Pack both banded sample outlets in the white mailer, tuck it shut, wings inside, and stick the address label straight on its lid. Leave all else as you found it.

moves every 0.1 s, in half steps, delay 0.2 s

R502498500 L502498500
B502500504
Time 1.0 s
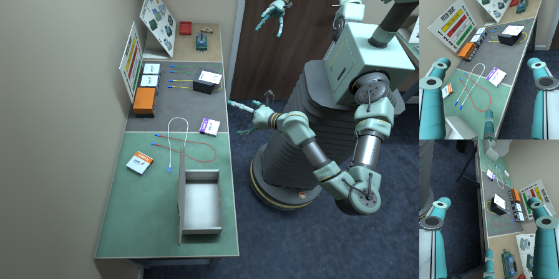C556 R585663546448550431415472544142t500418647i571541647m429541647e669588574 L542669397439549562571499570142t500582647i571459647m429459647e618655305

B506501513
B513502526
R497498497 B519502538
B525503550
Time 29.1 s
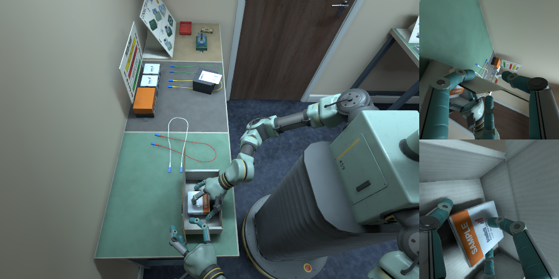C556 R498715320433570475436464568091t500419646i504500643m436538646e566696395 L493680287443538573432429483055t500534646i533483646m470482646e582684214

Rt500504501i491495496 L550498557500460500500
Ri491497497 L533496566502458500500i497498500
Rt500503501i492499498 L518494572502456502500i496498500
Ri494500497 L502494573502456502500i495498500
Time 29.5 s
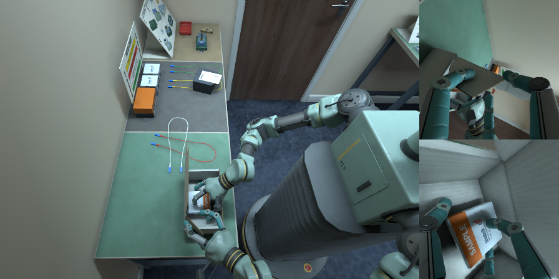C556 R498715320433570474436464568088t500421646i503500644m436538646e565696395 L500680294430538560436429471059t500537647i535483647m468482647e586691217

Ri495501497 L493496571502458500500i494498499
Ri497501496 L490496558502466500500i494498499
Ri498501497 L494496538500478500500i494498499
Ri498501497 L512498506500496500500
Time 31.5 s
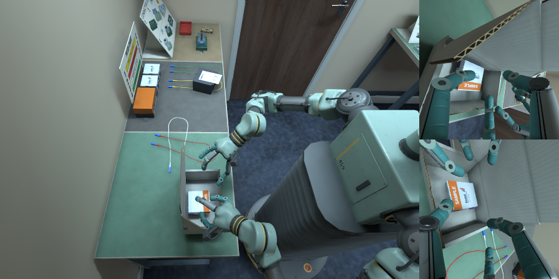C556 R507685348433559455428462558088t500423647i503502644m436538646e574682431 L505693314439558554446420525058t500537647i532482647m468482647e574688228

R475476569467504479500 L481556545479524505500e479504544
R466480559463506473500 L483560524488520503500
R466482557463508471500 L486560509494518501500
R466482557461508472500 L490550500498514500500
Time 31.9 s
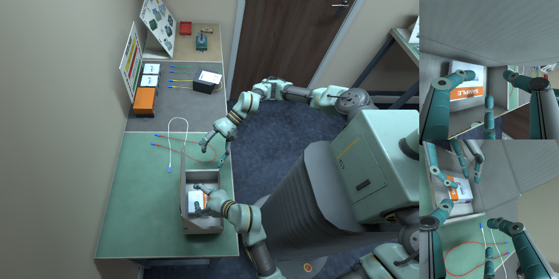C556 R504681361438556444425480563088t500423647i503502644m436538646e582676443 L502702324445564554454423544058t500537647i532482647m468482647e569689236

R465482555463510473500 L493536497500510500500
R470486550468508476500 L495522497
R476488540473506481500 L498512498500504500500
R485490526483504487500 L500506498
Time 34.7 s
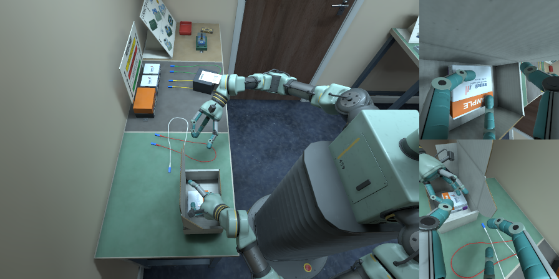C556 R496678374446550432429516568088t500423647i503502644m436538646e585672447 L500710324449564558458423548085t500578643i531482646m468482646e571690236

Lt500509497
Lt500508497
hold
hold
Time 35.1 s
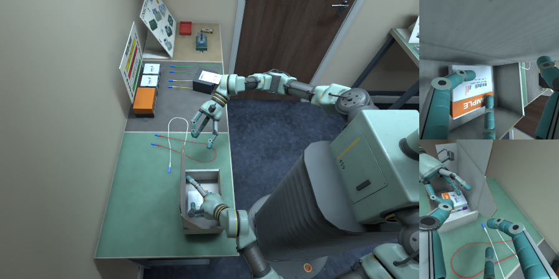C556 R496678374446550432429516568088t500423647i503502644m436538646e585672447 L500710324449564558458423548096t500595637i531482646m468482646e571690236

hold
R491498496498496502500t500514500i521511503m505496500
R478500495495490505500t500523500i529516503m511493500
R455502492490482508500t500522499m511493500
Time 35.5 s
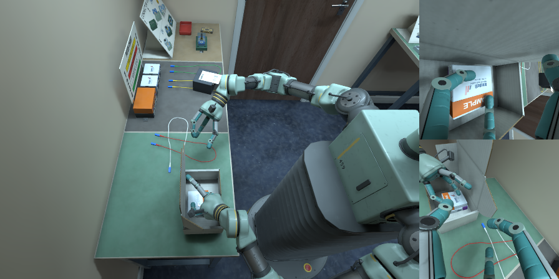C556 R495678374446550432429516568088t500426647i506504644m436537646e584672447 L500710324449564558458423548098t500599636i531482646m468482646e571690236

R437502485486474511500t500517499m511494500
R432502470484474512500t500513500m511494500
R437502455486476511500t500512500m511494500
R457502436t500512500m511494500
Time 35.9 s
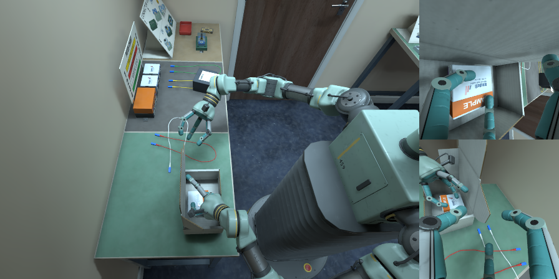C556 R486679372453542422420517557080t500451646i531518647m450529646e577676439 L500710324449564558458423548098t500599636i531482646m468482646e571690236

R478500429t500505500m511494500
R506500433500502502500t500505500m510494500
R527498447500506502500i496498499m503498500e508522490
R548500467500510500500t500512497i486492495m512493497
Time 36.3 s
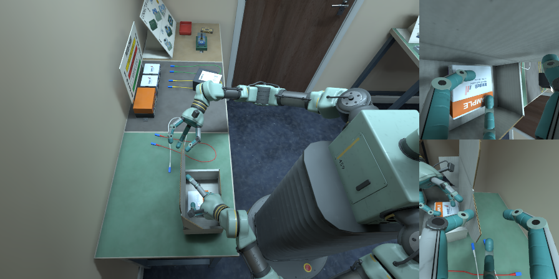C556 R481679361457538418416516551064t500461647i532518647m463522646e570678430 L500710324449564558458423548098t500599636i531482646m468482646e571690236

R559500481500516500500t500501500i499500500m501499500
R566500485500522500500i504502501m503498501
R569500478500526500500
R563500463500532500500m501497501
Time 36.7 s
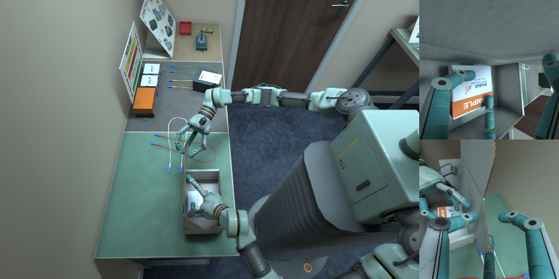C556 R489680357450538422421516559054t500466646i528516646m467520646e576681434 L500710324449564558458423548098t500599636i531482646m468482646e571690236

R557500450500538500500t500499500
R544498439498542500500
R530498432498544500500m501495499
R511496430498544500500m501494499
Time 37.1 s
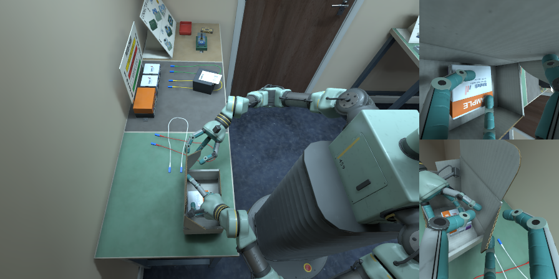C556 R498680350435538434434515574059t500463646i532518647m468522647e581687434 L500710324449564558458423548098t500599636i532482646m469482646e571690236

R500496428498542500500m501494499
R492496438498536500500m501494499
R496496456500524500500
R511498487502506500500
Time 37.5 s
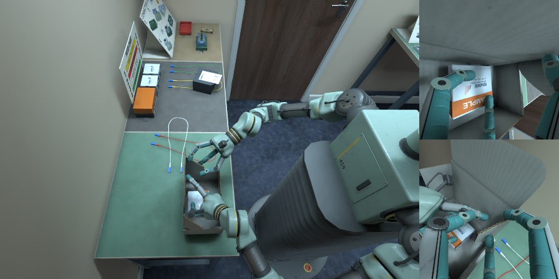C556 R499680340421537451453516587059t500463646i533519647m468519647e577698416 L500710324449564558458423548098t500599636i532482646m469482646e571690236

R528498514502490500500
R545498537506478501500
R555496545508472500500
R552496542510474500500m501500500
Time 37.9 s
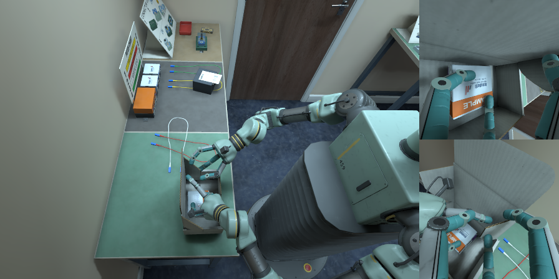C556 R502680340422538451453515587057t500463646i532519647m468516646e579698418 L500710324450564558458423548098t500599636i532482646m468482646e571690236

R542498532508480500500
R526498517506488501500m500502500
Rm499502500
Rm499502500
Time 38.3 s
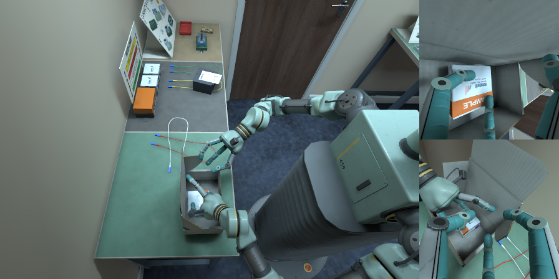C556 R510680346428540443442510581057t500463646i532519647m469516646e583693430 L500710324449564558458423548098t500599636i532482646m469482646e571690236

R502498500
hold
hold
hold
R492488510497498497500t500496500i503502500m496503500
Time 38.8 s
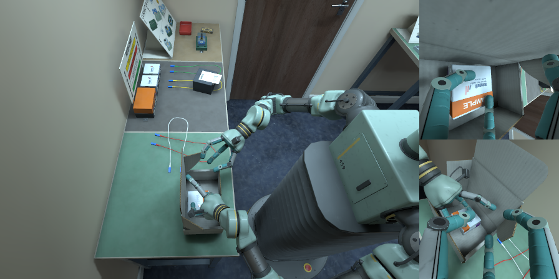C556 R510680346429540443441509580058t500463646i532519647m468518646e584692431 L500710324449564558458423548098t500599636i532482646m469482646e571690236

R483478524496494491500t500488500i510506500m489507500
R467458546490488482500
R453444566486482474500
R437434576483478469500
R423430577482478467500e459410526
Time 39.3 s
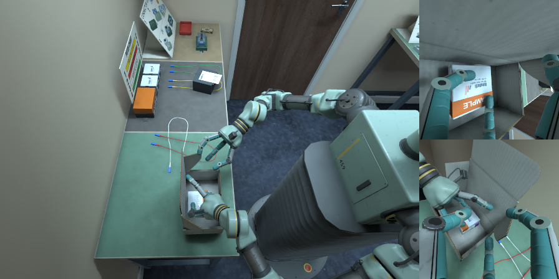C556 R507676351434543438439516577078t500453647i540523647m459524646e581683438 L500710324449564558458423548098t500599636i532482646m469482646e571690236

R409438559484478467500
R396450540486480466500
R393466518491480467500
R394476501493482471500
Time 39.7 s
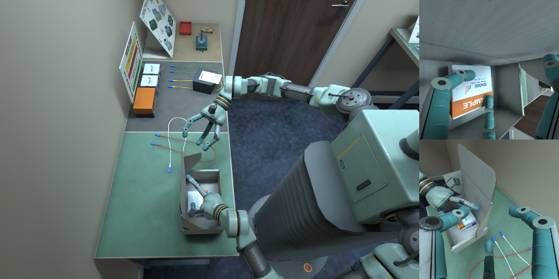C556 R493666363451548427434535567082t500451646i542524647m457525646e572668439 L500710324449564558458423548098t500599636i532482646m469482646e571690236

R406486484497484476500
R423492468498486480500
R448496452501488485500
R472496439500488492500
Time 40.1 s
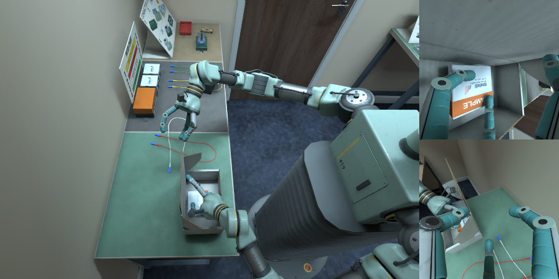C556 R476663363468552420435549558082t500451646i542524647m457525646e556658425 L500710324450564558458423548098t500599636i532482646m469482646e571690236

R496498435502490498500
R514498442502490498500
R532500460503492497500
R548498477503492495500
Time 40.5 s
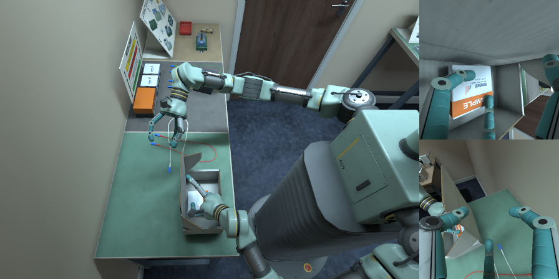C556 R471663353477553418433552553082t500451646i542524647m457525646e550654415 L500710324450564558458423548098t500599636i532482646m469482646e571690236

R559502491505494495500
R567502499507494494500
R570506501508494492500
R570512501510492492500 L502506498t500507496
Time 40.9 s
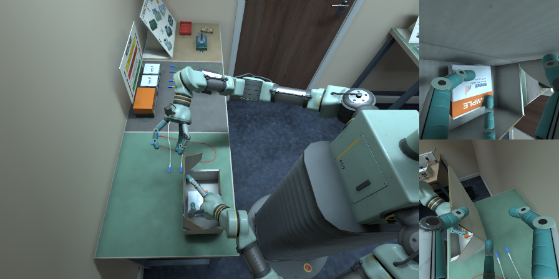C556 R479663349482555419432553551082t500451646i542524647m457525646e553656419 L500710324450564558458423548098t500599636i532482646m469482646e571690236

R566520502512492489500 Lt500508496
R560528501514492489500e512508516 Li501495501
R550538503516492488500t500496501 Lt500510493
R539544501516492488500t500495501 Lt500512491m496492501
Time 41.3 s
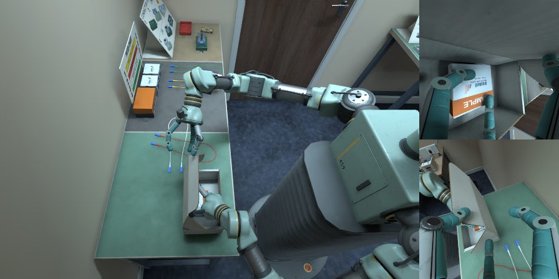C556 R490666350488561422433553552080t500454646i542524647m457525646e556657425 L500710324449563559460423549098t500599637i533483647m470483646e571690235

R520546500516490490500t500494501 Lm497492501
R503544497514490491500t500495500
R485534495509488496500
R472526496506490499500 Lt500508494
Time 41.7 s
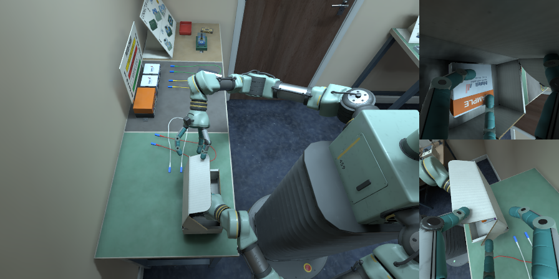C556 R496673350495568427435553554082t500450647i542524647m457525646e556657425 L500710324449564558460423549100t500603634i533483647m470484646e571690235

R472516494 Lt500507495
R478510495504496501500t500502500 Lt500506495i502495501m498494501
Rt500504500 Lt500506494
Rt500505500 Lt500504496
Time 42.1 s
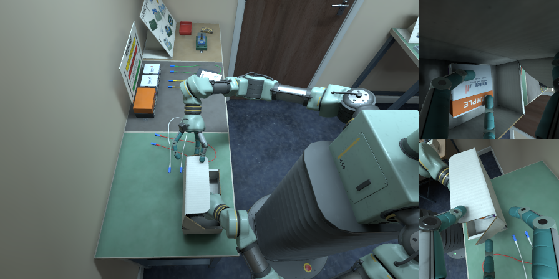C556 R492677350500570428433553552085t500446647i542524647m457525646e553656420 L500710324449564558458423548108t500613627i532482647m469482646e571690236

Rt500506500 Lt500503497m499495501
Rt500506500
Rt500506500
Rt500506500
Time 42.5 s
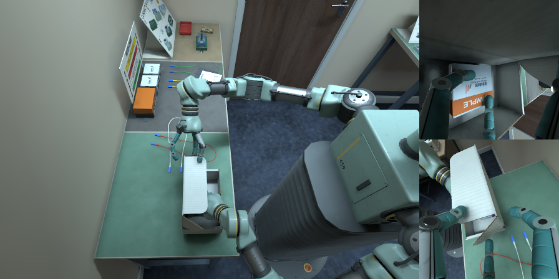C556 R491677350501571429432553552084t500448646i542524647m457525646e553656419 L500710324450564558458423548111t500618622i532482647m469482646e571690236

Rt500506500
Rt500506500
Rt500506500
hold
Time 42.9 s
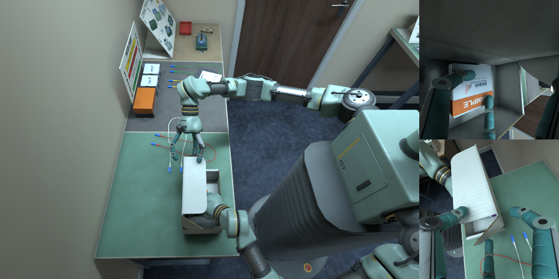C556 R491677350501571429433553552083t500450647i542524647m457525646e553656419 L500710324450564558458423548111t500618622i532482647m469482646e571690236

hold
Rt500505500
Lt500478518
Lt500469523
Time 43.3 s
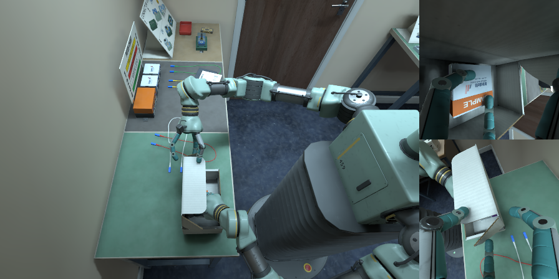C556 R491677350501571429433553552082t500451647i542524647m457525646e553656419 L500710324450564558458423548111t500618622i532482647m469482646e571690236

hold
Lt500471514
Lt500472509
Lt500476507
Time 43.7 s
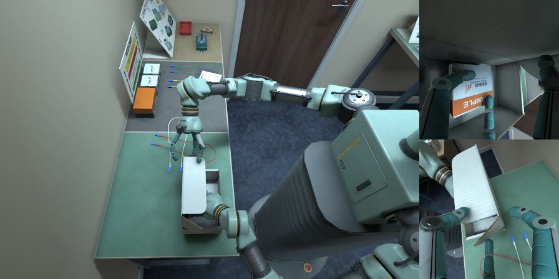C556 R491677350501571429433553552082t500452647i542524647m457525646e553656419 L500710324450564558458423548092t500589644i532482647m469482646e571690236

Lt500482502
Lt500485500
Lt500487499
Rt500504499
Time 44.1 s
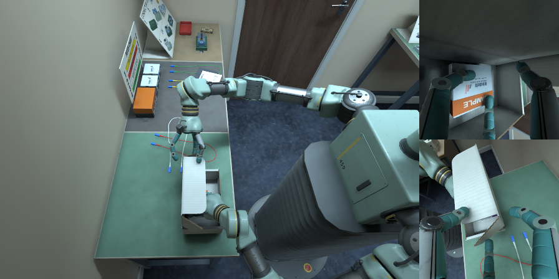C556 R491677350501571429433553552082t500452647i542524647m457525646e553656419 L500710324450564558458423548072t500560652i532482647m469482646e571690236

Rt500503499
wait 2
L502500502500500498500t500498496i510494500m490494501
L503494503501500496500i511493500m488493501
L506482507506500490500i513492499m486493500
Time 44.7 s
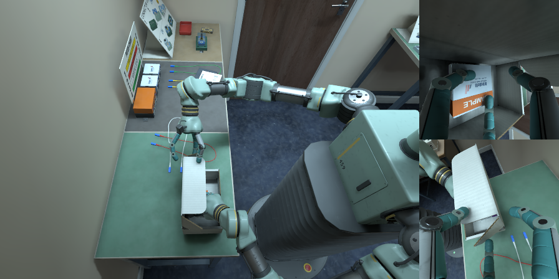C556 R491677350501571429433553552082t500451646i542524647m457525646e553656419 L500710324450564558458423548065t500549651i532482647m469482646e571690236

L510474510512496489500i510492500m489493500
L522466505520486489500m494496499
L534462498528476490500i502498500m501500500e527530494
L545464492533466491500i497502500m504502500
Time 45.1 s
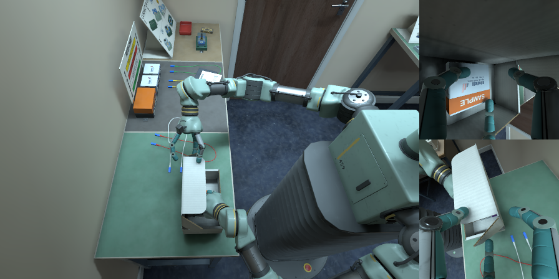C556 R491677350501571429433553552082t500451646i542524647m457525646e553656419 L500707325452564560454423545083t500547647i544475646m456475647e570689236

Rt500504501 L552468484535460490500i496503500
L557470471526462488500i496503500
L561474453514466482500
Rt500503500 L562474431503474479500
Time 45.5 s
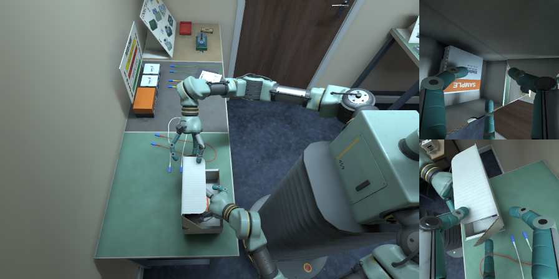C556 R491677350501571429433553552082t500451647i542524647m457525646e553656419 L508702324444556561443421520080t500547647i543475646m458476647e578697234

L564474410497478478500e520470434
L560470392498480484500e535466416
L556466385504480491500e555466406
L540460386511482493500e560460402
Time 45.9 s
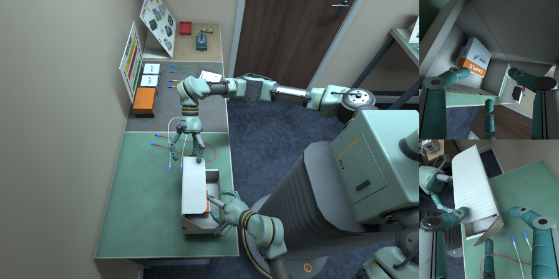C556 R491677350501571429433553552082t500451647i542524647m457525646e553656419 L518697312441561553432427507079t500547647i541477646m459476647e583694223

Rt500503499 L521454395514486491500e553448406
L490448412520498479500e525430421
L465442428524508468500e497420441
Rt500502500 L442436441528516461500
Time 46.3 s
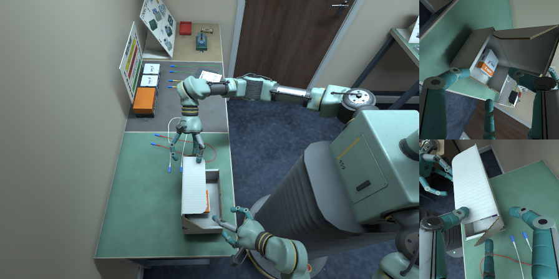C556 R491677350501571429433553552081t500452647i542524647m457525646e553656419 L524691293439561551428431496079t500547647i541477646m459476647e592685207

L434432451529520457500
Rt500502500 L432438462525522455500
Rt500502500 L435444474519520455500
L439458491510518455500
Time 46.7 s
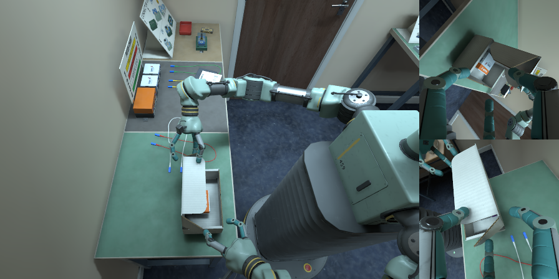C556 R491677350501571429433552552082t500451646i542524647m457525646e553656419 L515681283459564565413451494079t500547647i541477646m459476647e585672203

L441468503500516455500
L443478513494514454500
L444482515490514455500
L449486522489512459500
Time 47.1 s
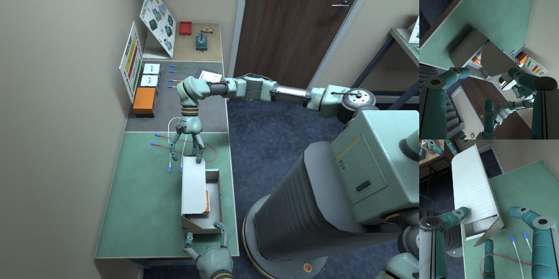C556 R491677350501571429433552552082t500451646i542524647m457525646e553656419 L504675281484568572403476502079t500547647i541477646m459476647e570660211

Rt500502500 L459490528490510465500
L475498543493506477500
L487506552495504487500
L498510556
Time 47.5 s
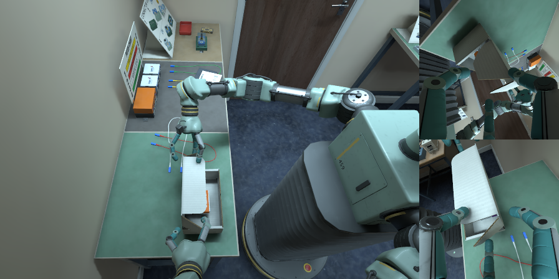C556 R491677350501571429433553552082t500451646i542524647m457525646e553656419 L496673285506573569400500510079t500547647i541477646m459476647e557649225

L505510548
L508508535
L509506521
hold
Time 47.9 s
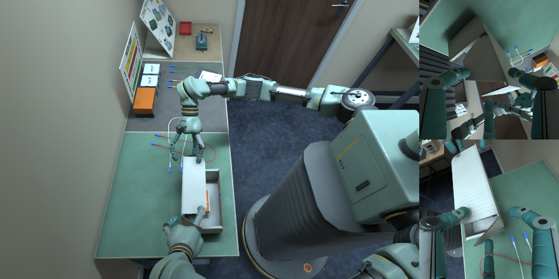C556 R491677350501571429433553552082t500451647i542524647m457525646e553656419 L495675294510573567401504511079t500547647i541477646m459476647e554650231

hold
L504498501
hold
hold
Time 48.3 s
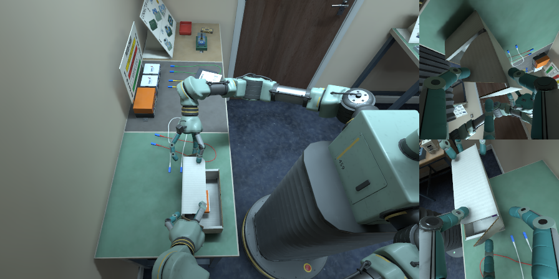C556 R491677350501571429433553552082t500451647i542524647m457525646e553656419 L496676296510573567401503511079t500547647i541477646m459476647e554651231

hold
hold
L502498500
L502498498
hold
hold
L504498499
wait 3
Rt500501500i493496500m507496500 L502502500502498502500t500491500i493504500m507504500
Ri490494500m510494500 L500506500507496503500t500488500i489506500m510506500
R500502500498502500500t500501500i490494500m510494500 L498514502513494503500t500488500m510506500
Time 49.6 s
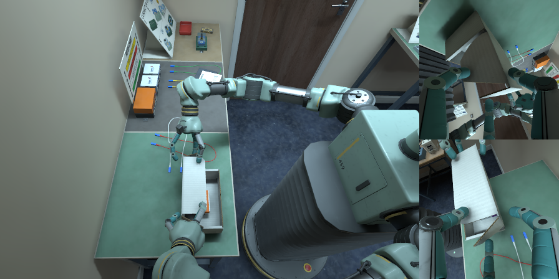C556 R491677350501571429433553552082t500451647i542524647m457525646e553656419 L496676295510573567401503511078t500547647i541477646m459476647e554651231

R502504498496502499500i499500499m500500501 L498518502517492504500t500496499i494503499m506504499
R505508497489504496500t500507499i496498498m503498499 L498524502519492504500
R507512494482504494500t500510499i494496498m506496498 L497524503522490505500
R509516494477506491500t500510499i492495498m508495498 L499522504522490505500t500500499m504503499
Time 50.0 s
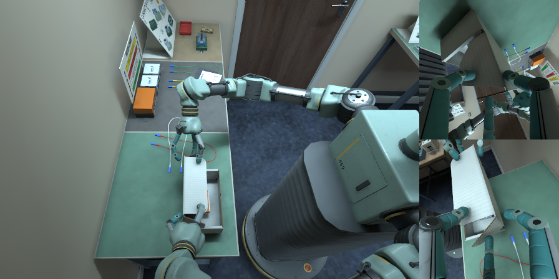C556 R491678350501570428433553552069t500451647i534520646m465520647e553657419 L495678296506568573400501508060t500537647i531482646m465479647e557657229

R508516492475506491500t500509499i491495498m509495498 L501520504520490508500
R511518493478506493500t500509499i491495498m509495498 L507516503519492512500
R513518493479504497500t500508499i491495499m508495499 L511512502516492517500
R521520495484504510500t500508499i490495498m507496499 L519512502513494524500t500495500i496502500m507505499
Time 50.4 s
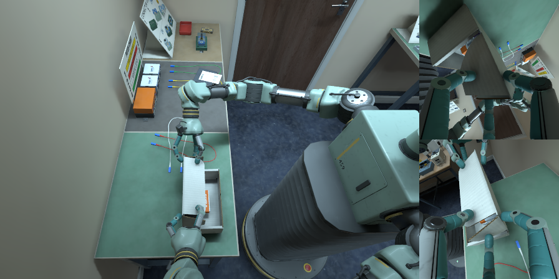C556 R492680348501560420438563546051t500463645i527515644m473516645e556663420 L495681296500559581400497503059t500537646i531482646m466480646e561665226

R528520496486502522500t500508499i487495497m507496499 L527512502509496531500
R534522498491502533500t500510498i485494496m507497498 L533514503506498538500t500495500i496502500m507505499
R538522498494500538500t500507499i489498498m503500500 L535516502503498540500t500495499i495503499m507504499
R538524498499500539500i490499498 L535518502499500541500t500493499i494503499m508505499
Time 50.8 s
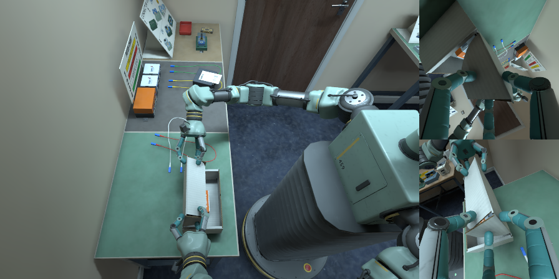C556 R495683348496552415434563541042t500466646i526512645m478512644e562671425 L498684297490552585402482499053t500534646i529483646m469482646e568674222

R536526496503500540500t500507498i489498497m504500500e549556516 L535518502497500540500t500492498i492505498m508506498
R532526497508500537500t500504499i492500499m501502501 L533518501488500538500t500491498i491505497m510507497
R530526497516500535500t500502499i494501499m499503501 L531518501481498533500t500490497i490506497m511508496
R528524498523502532500t501500500i496502500m497504502 L529516502474498530500t500492498i493503498m508506497
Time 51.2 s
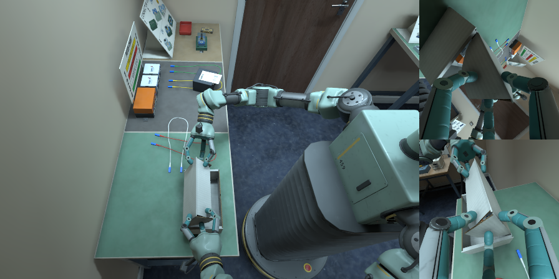C556 R501686348484549414421546541042t500467646i526512645m478512644e571680429 L503687297477549584409459499050t500533646i527485646m471482646e577683218

R529520500527504531500t500499500i498502500m496503502 L529516502471496527500t500491498i497502500m507506498
R527518500529506528500t500498500i499502500m496502501 L527516500471496525500t500494499i502499501m503504499
R525516501526506525500i500502500m497500500 L524516499472494523500t500496499i505498502m500504500
R519512502521504520500t500498501i501501501 L518512500477496517500t500498500i505497502m499504500
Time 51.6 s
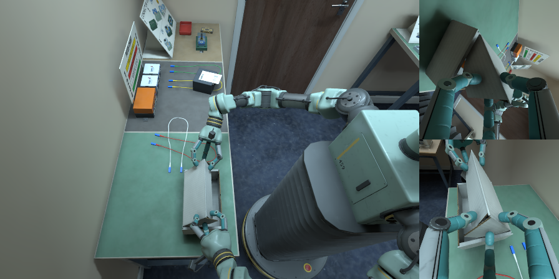C556 R505690348473556421415525547044t500467646i524514645m476515646e575682433 L507690297466556576417444505040t500530646i521488644m476484645e581684215

R515508501515504513500 L514508499484496512500t500499500i502498501m498502501
Li501498500m498501500
Rt500501500i503502500m497502501 Lt500498499i501499500m499500500
Rt500502500i504502500 Li502499500
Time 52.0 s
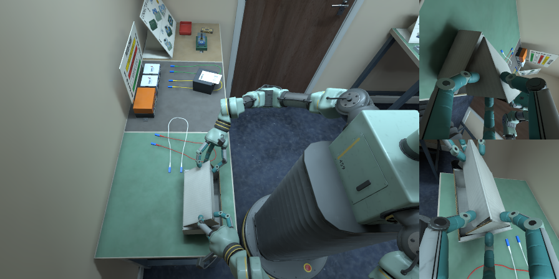C556 R507693349464561429415510551049t500464647i527516646m474515646e577683434 L510692296459561568423437510046t500532647i525486646m473485646e583685214

Lt500498499
Rt500502500i502500500 Lm500500501
Ri500499500
Lt500498500i501499501
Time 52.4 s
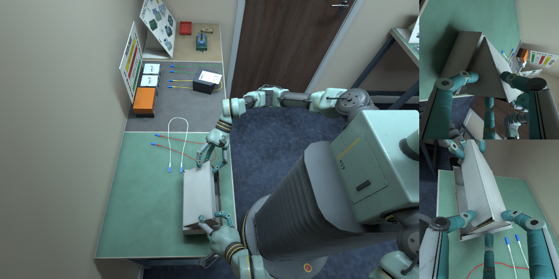C556 R507693349464562430415509552053t500465647i530518647m471517647e577683434 L510693296459562567423437510048t500533647i527485646m471484646e583685214

Rt500501500i499500500
R500498502
hold
hold
hold
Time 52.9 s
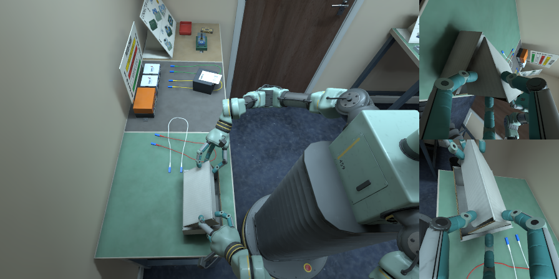C556 R507693349464562430415509552052t500466647i530517647m471517647e577683434 L510693296459561567423437510050t500533647i528484647m471483647e582685214

R504502501503502505500 L504504501495498505500
R508508500507504513500 L509510502492496512500
R515516501513506520500 L515518503486494520500m501500500
R520520500514506528500 L519522502483492524500
R520524500515508529500 L519526502482492529500
